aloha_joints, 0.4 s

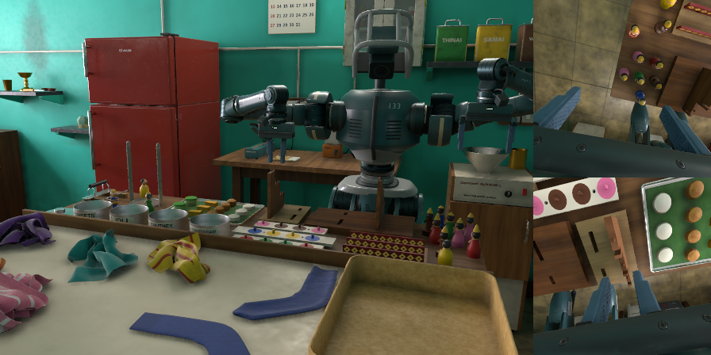R joints 97 74 -79 129 -77 102 -125, 330 -288 201, 0 0 -100, 2 -100 0, 31. L joints 136 71 -111 116 113 -104 45, 355 324 280, 1 0 -100, 0 -100 0, 110. Torso joints 328. Base. Camera 1738 170 475, -92 -32 -22, -33 94 1
[2.378, 1.238, -1.931, 2.017, 1.976, -1.822, 0.788, 1.00, 1.701, 1.289, -1.387, 2.246, -1.339, 1.787, -2.177, 0.28, 0.328, 0.000, 0.000, 0.000]

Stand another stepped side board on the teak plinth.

[2.378, 1.239, -1.932, 2.020, 1.975, -1.820, 0.788, 1.00, 1.652, 1.219, -1.471, 2.139, -1.456, 1.706, -2.233, 0.28, 0.329, 0.000, 0.000, -0.001]
